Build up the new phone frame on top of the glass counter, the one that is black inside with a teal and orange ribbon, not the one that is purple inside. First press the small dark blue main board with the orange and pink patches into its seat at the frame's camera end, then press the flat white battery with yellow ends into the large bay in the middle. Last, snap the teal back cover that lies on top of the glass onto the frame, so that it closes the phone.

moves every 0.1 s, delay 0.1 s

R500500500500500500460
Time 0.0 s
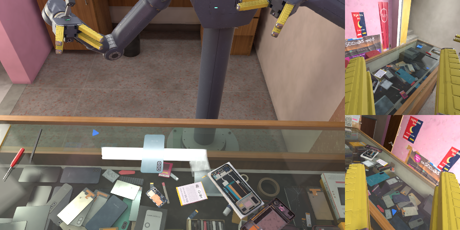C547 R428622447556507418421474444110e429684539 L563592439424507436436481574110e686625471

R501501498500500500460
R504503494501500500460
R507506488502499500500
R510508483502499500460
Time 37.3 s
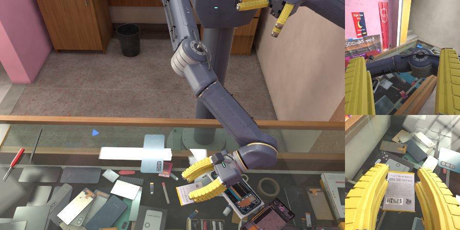C547 R515685353416551479475500597048e517623430 L563592439424507436436481574110e686625471

hold
hold
R500502499
R500503499
R500504500
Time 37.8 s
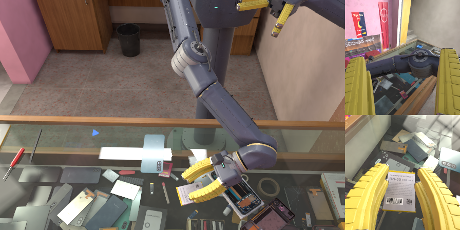C547 R515685353417551478475500597048e517623430 L563592439424507436436481574110e686625471

R500504500
R500504499
R500504499
R500504500
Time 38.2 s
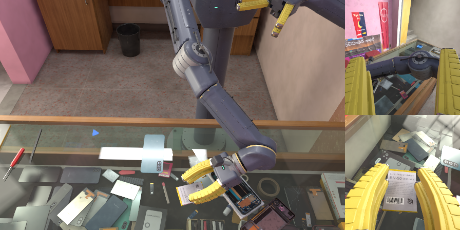C547 R515687353417551478475500597048e519625431 L563592439424507436436481574110e686625471

R500503500
R500503500
R500503500
R500503500
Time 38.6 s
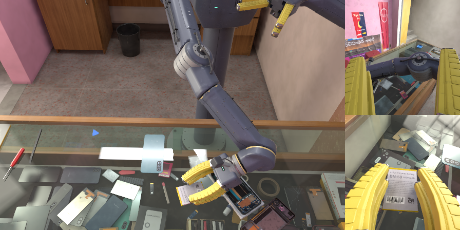C547 R515689353417551478475500597048e519626431 L563592439424507436436481574110e686625471

R500503500
R500503500
R500503500
R500505500
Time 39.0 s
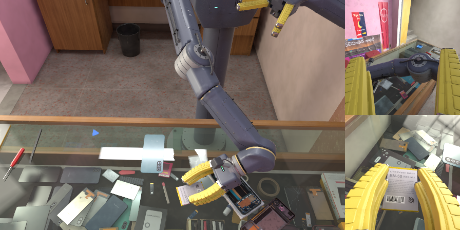C547 R516689353416550478475500597048e520627432 L563592439424507436436481574110e686625471

R500506500
R500500500
hold
hold
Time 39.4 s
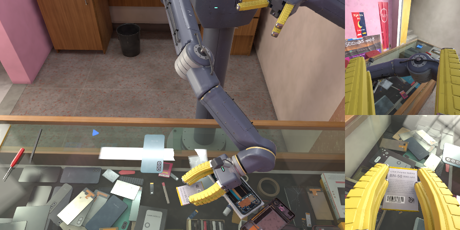C547 R516689353417551478475500597048e520627432 L563592439424507436436481574110e686625471

hold
hold
hold
R499501500499500500491
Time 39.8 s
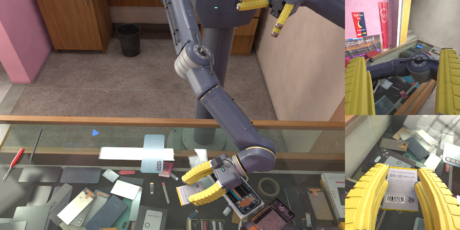C547 R516689353417551478475500597048e520627432 L563592439424507436436481574110e686625471

hold
R499501500500500500494
hold
R500501500500500500491
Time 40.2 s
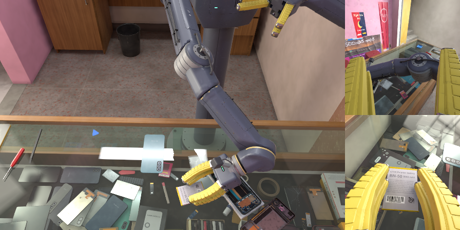C547 R515689353417551478475500597047e519627431 L563592439424507436436481574110e686625471

hold
hold
R500500500
hold
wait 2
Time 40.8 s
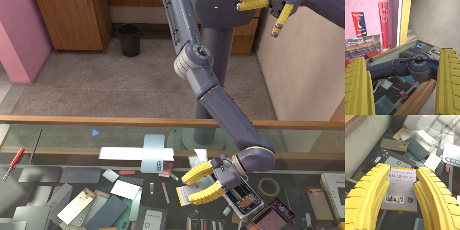C547 R515689353417550478475500597042e519627431 L563592439424507436436481574110e686625471

hold
hold
hold
R500500500500500500495
hold
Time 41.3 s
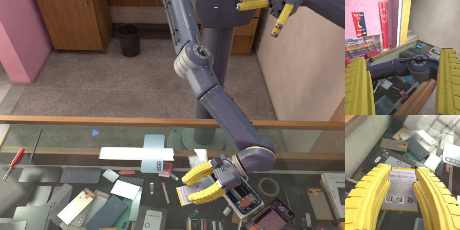C547 R515689353417551478475500597038e519627431 L563592439424507436436481574110e686625471

R500500500500500500496
hold
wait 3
R500499500
R500498500
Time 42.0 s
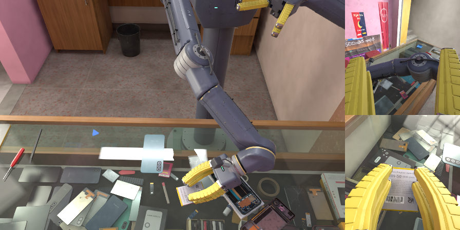C547 R515689353417551478475500597036e519627431 L563592439424507436436481574110e686625471

R500496500
R500494500
R500492499
R500488500
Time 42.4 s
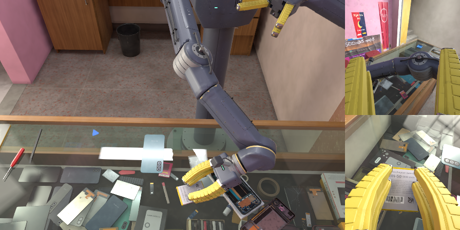C547 R515687353417551478475500597036e518625431 L563592439424507436436481574110e686625471

R501484500500499500500
R503481500500496500500
R505481500500492500500
R507485500500489500500
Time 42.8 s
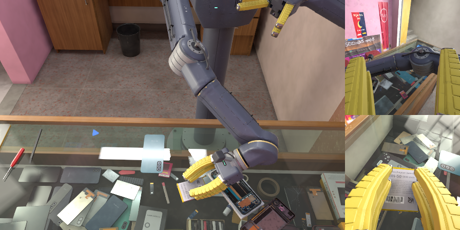C547 R516681353417550476472500596036e514620430 L563592439424507436436481574110e686625471

R508491500500488500500
R510496500500486500500
R511499500500484500500
R511500501501483500500
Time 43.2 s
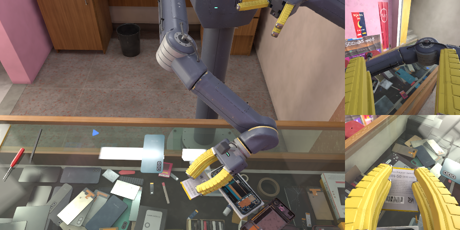C547 R520676353425550458451501587036e502613428 L563592439424507436436481574110e686625471

R511500501501483500500e480491500
R512500500500483500500e481491500
R512501500500483500500
R512501500500483500500
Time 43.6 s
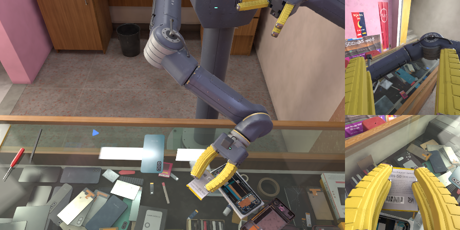C547 R526676353438550440430500572036e494610428 L563592439424507436436481574110e686625471

R511500501500482500500
R511499501500482500500
R512500501500483499500
R512500501500483500500
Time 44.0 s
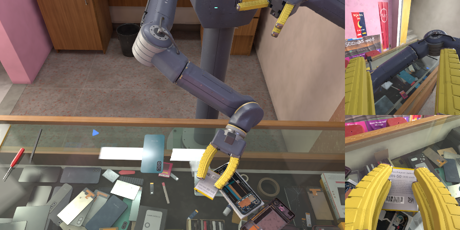C547 R531676353456550425414500551036e485608429 L563592439424507436436481574110e686625471

R512500501500483500500
R512500501500482500500
R512501501500482500500
R512500501500483499500
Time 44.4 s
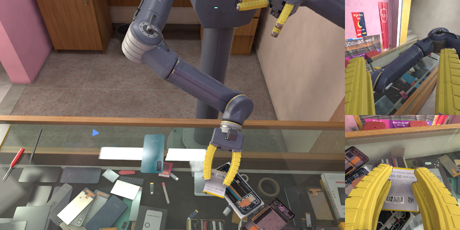C547 R536676354474550417404500530036e479607430 L563592439424507436436481574110e686625471

R512500501501483499500
R512500501500482500500e485491504
R512500501500482500500
R512500501500482500500
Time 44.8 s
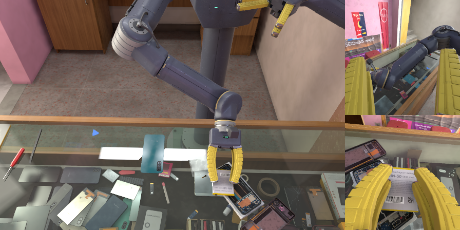C547 R541677354497550414400500504036e472605432 L563592439424507436436481574110e686625471

R512500501500483500500
R512500502500483500500
R512500502501483500500
R510500502501484499500
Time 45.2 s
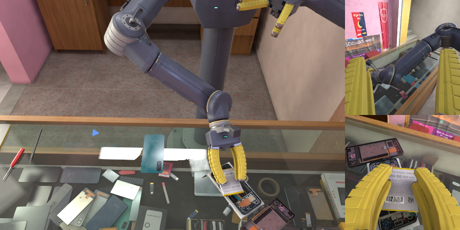C547 R547677355519550416403500478036e467603433 L563592439424507436436481574110e686625471

R509501502500485499500
R507502501500487500500
R506504501500490500500
R506505500500492500500
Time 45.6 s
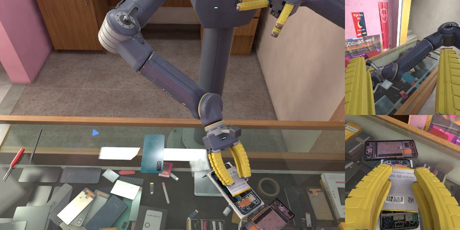C547 R551677356538551422410500457036e463602435 L563592439424507436436481574110e686625471

R505507501500493500500
R503508501
R501507500
R500504500500499499500
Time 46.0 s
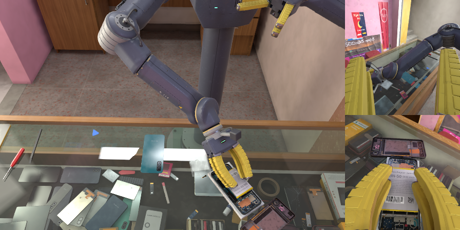C547 R553681356545551426415500448036e463605435 L563592439424507436436481574110e686625471

R500501500
R499500500500500500500
hold
hold
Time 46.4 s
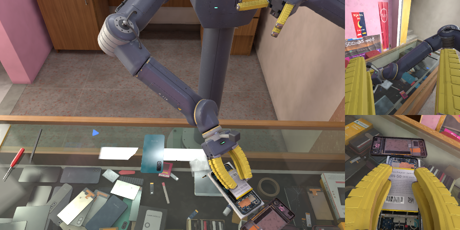C547 R553681356546550427415501447036e462605435 L563592439424507436436481574110e686625471

R500502501
R500504501
R499505502
R499505502
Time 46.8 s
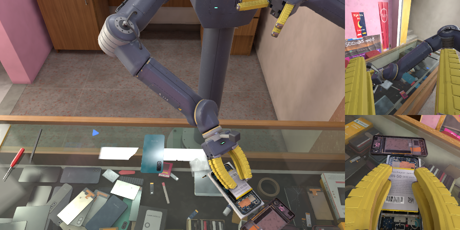C547 R553682356546550427415500447036e462606435 L563592439424507436436481574110e686625471

R499504501
R500502500
R500502500
R500502500
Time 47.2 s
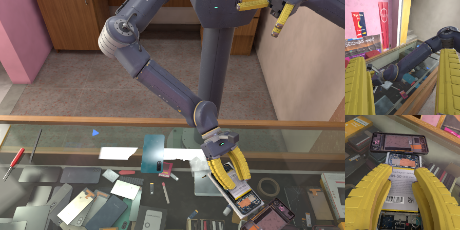C547 R553684357545550427415500448036e462607435 L563592439424507436436481574110e686625471

R500504500
R500505500
R500500500
hold
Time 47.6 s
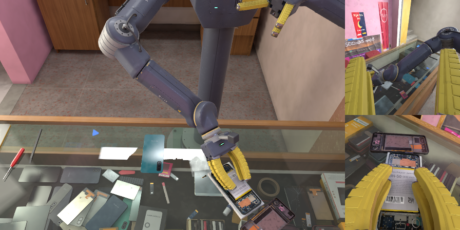C547 R553684357546550427415501448036e462608435 L563592439424507436436481574110e686625471

hold
hold
hold
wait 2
R500499500
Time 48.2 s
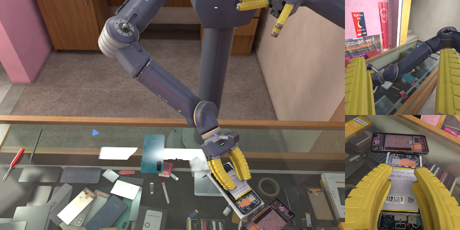C547 R553684357546550427415501448036e462608435 L563592439424507436436481574110e686625471

R500497500
hold
R499498499500501501500
R499500499
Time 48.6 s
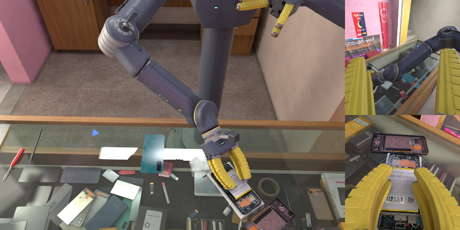C547 R552683357545551427415500448036e462607435 L563592439424507436436481574110e686625471

R500501500
R500503501
R500503500
R500503500
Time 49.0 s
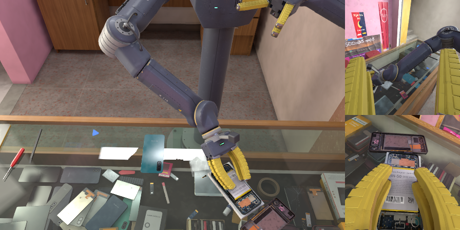C547 R552684357544551426414500448036e462607435 L563592439424507436436481574110e686625471

R500502500
R500502500
R500502500
R500503500
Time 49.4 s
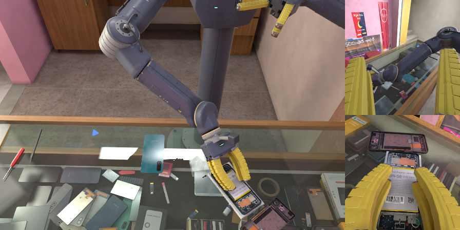C547 R552685357545551426414500448036e462608435 L563592439424507436436481574110e686625471

R500504500
R500505500500500500500
R500506500
R500500500
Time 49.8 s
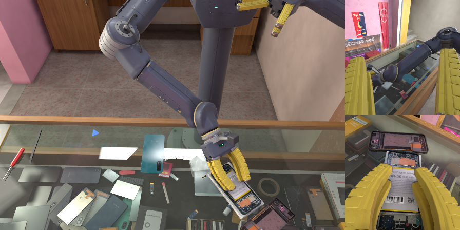C547 R552685357545550426414500448036e462608435 L563592439424507436436481574110e686625471

hold
hold
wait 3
R500500500
R500500500500500500504
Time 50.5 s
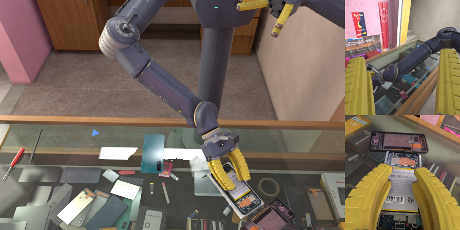C547 R552685357545551426414500448036e462608435 L563592439424507436436481574110e686625471

hold
hold
hold
R500500500
R500498500
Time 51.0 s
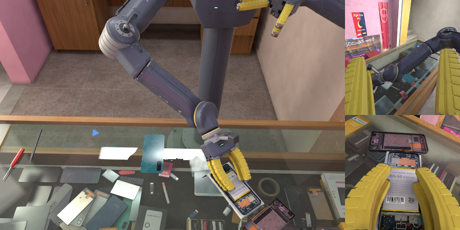C547 R552685357545551426414500448041e462608435 L563592439424507436436481574110e686625471

R500497500500500500478
hold
hold
hold
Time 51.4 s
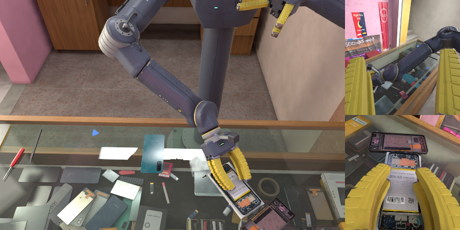C547 R552684357545551426414500448041e462607435 L563592439424507436436481574110e686625471

hold
hold
hold
hold
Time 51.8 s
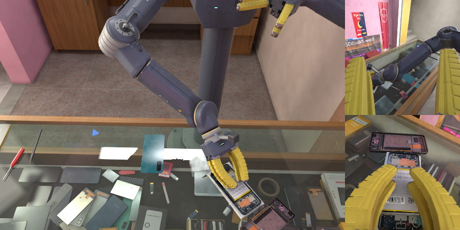C547 R552684357545551426414500448021e462607435 L563592439424507436436481574110e686625471

hold
R500502500
R500504500
R501506500
R500507500
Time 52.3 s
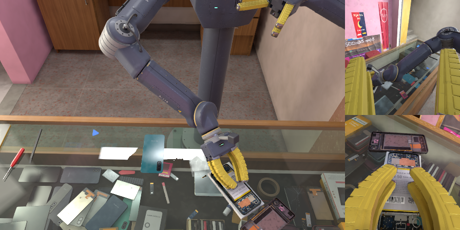C547 R552684356545550426414500448021e462608435 L563592439424507436436481574110e686625471

R500509501
R500511501
R500512501
R500514501
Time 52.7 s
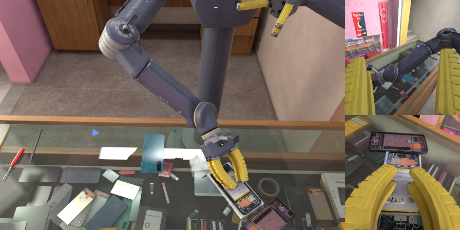C547 R552685356545550426414500448021e462609435 L563592439424507436436481574110e686624471

hold
R500514501
hold
hold
R500509501
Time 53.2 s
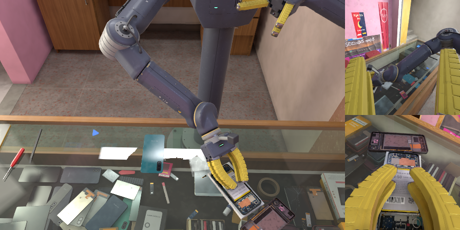C547 R552685356545550426414500448021e462609435 L563592439424507436436481574110e686624471

R500504501
R496495503501501500500
R490485506500502500538
R478481510500505500500
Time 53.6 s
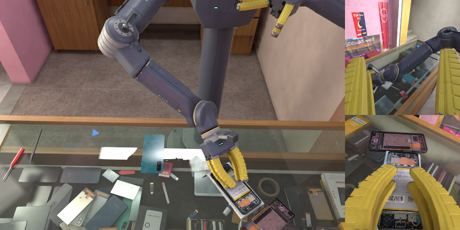C547 R550682358544550425414500450021e460606436 L563592439424507436436481574110e686625471

R467485516501508500500
R459492520501510500500
R454498523500511501500
R452501524500512501500
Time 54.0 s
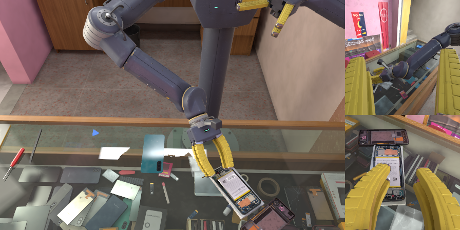C547 R536678365534551421408500460050e450603441 L563592439424507436436481574110e686625471

R452502523501512500500e468501521
R451502523501512500500e469501522
R451502524501512500500e470503523
R452503524501512500500e471504524
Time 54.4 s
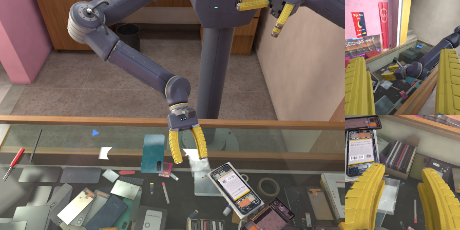C547 R512678377518552417402501480060e432604453 L563592439424507436436481574110e686625471

R452503523501512501500e473504525
R455504522501512501500e476504524
R461506519500510500500e479505521
R469509515500508500500
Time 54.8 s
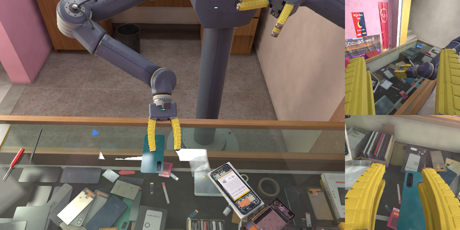C547 R495680386505553415400500495060e423605461 L563592439424507436436481574110e686625471

R477512511500506500500
R487512506
R495511502500502501500
R499507501
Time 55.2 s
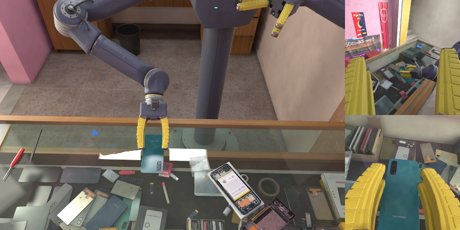C547 R486684390499553415400500502060e418608467 L563592439424507436436481574110e686625471

R500502500500500500500
hold
hold
hold
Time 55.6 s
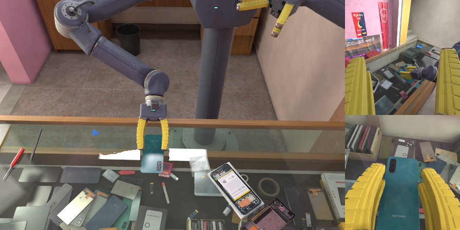C547 R486686390498553415400500502060e418609467 L563592439424507436436481574110e686624471

R500502500
R500503499
R500504499
R500504499
R500504500
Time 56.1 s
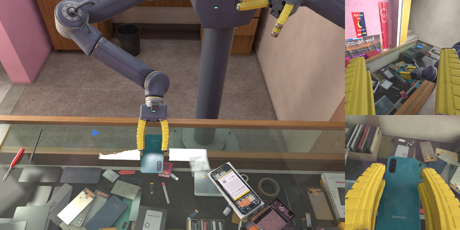C547 R486687390498553415400500502060e419609466 L563592439424507436436481574110e686624471

R500504500
R500504500
R500504500
R500503500
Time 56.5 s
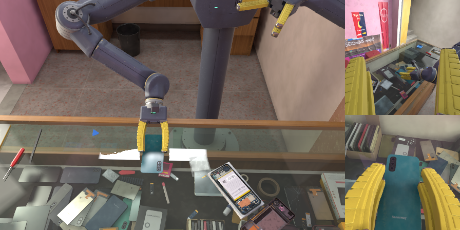C547 R486688389498553415400500502060e419610466 L563592439424507436436481574110e686624471

R500502500
R500503499
R500503499
R500503500
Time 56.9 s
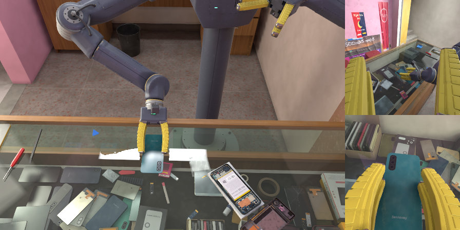C547 R486690389498553415400500502060e420611466 L563592439424507436436481574110e686624471

R500504500
R500505500
R500500500500500500500
hold
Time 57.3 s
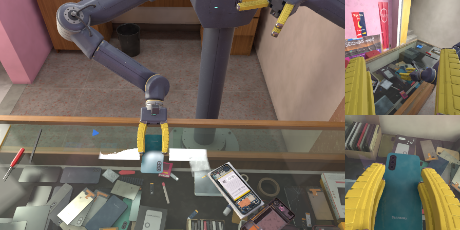C547 R486690389498553415400500502060e420611466 L563592439424507436436481574110e686624471

hold
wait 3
R500501500500500500495
R500501501500500500492
hold
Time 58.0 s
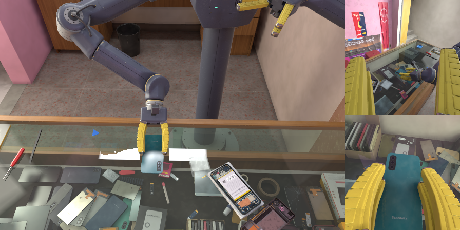C547 R486690389498553415400500502060e420611466 L563592439424507436436481574110e686624471

hold
R500501500500500500497
hold
R500501500500500500496
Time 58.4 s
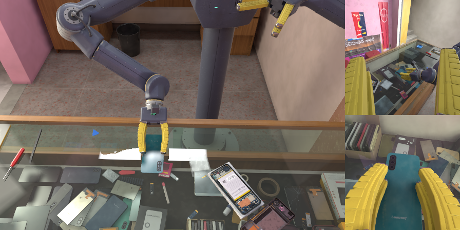C547 R486690389498552415400500502051e419612466 L563592439424507436436481574110e686624471

R500501500500500500493
hold
hold
hold
